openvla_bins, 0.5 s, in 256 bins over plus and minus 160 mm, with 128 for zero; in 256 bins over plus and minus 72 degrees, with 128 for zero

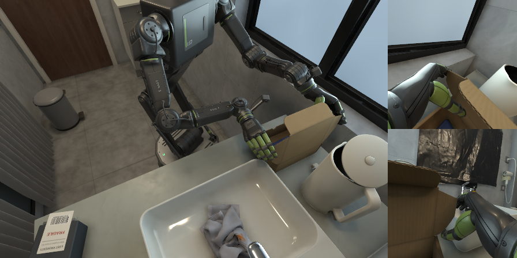R 273 80 707, 53 85 -3, -24 12 -96, 75, tips 15 2 124, 19 93 125, 4 91 125, -13 92 121, -27 90 109. L 504 -27 758, 4 100 -3, -100 4 -1, 96, tips 15 12 123, 21 -108 123, 4 -106 125, -13 -107 122, -28 -103 103. Base. Camera 742, -2 -64 -77

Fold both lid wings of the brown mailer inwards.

128 107 151 111 102 133 194 128 128 128 129 126 129 128 128 128 128 128 128 128 128 128 94 119 136 127 125 124 255 128 128 128 128 130 129 128 128 128 128 128 128 128 128 128 128 128 128
